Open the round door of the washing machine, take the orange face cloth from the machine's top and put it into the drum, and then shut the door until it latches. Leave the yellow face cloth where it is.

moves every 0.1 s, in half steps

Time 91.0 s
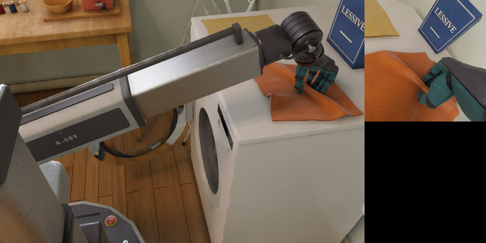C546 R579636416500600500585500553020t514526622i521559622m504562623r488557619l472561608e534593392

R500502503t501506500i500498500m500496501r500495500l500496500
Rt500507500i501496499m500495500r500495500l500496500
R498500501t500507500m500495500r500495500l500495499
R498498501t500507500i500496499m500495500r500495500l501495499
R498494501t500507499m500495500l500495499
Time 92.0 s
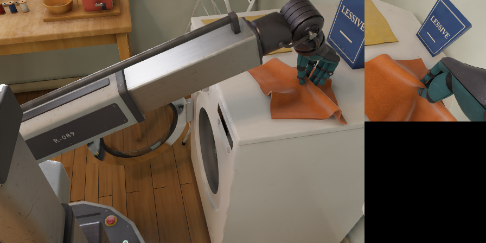C546 R577627415500600500585500553004t514534624i521554621m504552625r488548620l472550606e532585391

R474420493i500495498
R475422495
R478432495i499499500
R487460497i499507502
R494486499i499506501
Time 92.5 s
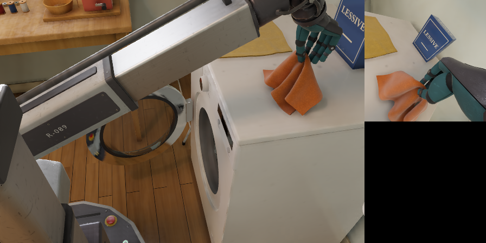C546 R571609413500600500585500553004t514534624i521555621m504551624r488548620l472550606e527570390

Ri500501500
hold
Ri500502501
hold
hold
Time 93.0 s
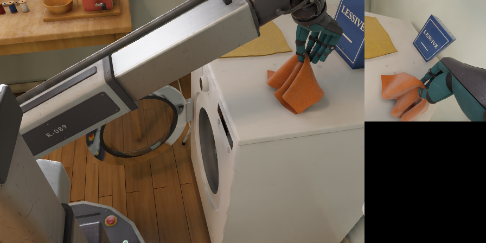C546 R571609413500600500584500553006t515534623i521559622m504550624r488548620l472550606e527569390

Ri500498500
Ri500496499
Ri500495499
Ri500496499
hold
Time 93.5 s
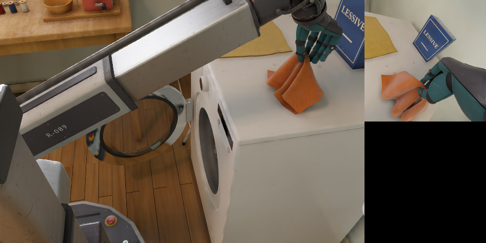C546 R571609413500600500584500554004t514534623i521555621m504550624r488548620l472550606e527569390

Ri500496499
R496496501i500495499
R474486500494502502500
R446474500487502506500i500495499
R420468501480502511500t501510497i500498499m501496498
R400472501476504515500t503524490i499491496m501492496
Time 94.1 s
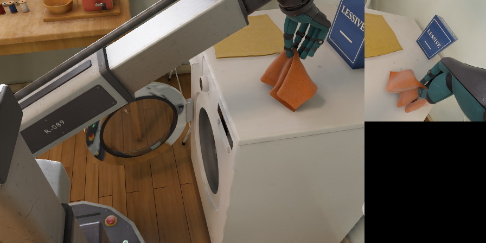C546 R561605413495600492585508552003t514534624i522552620m504550624r488547620l472550606e520564393

R387480504473504514500t505535482i498485493m501488494
R379488506473504512500t506539478i498482492m501487493
R375498509475504510500m500486493
R375510512475504510500t505538478i497483492
R379526514476502509500t506539478i498483492
